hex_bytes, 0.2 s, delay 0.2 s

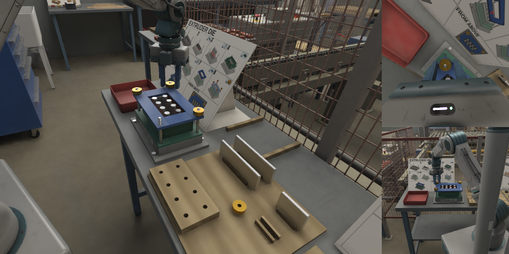R -58 312 693, -1 100 0, 97 1 -25, 39. Base. Camera 427, 2 57 82, 100 -3 0

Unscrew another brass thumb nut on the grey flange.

8058007FD8097FF352D3F800800800
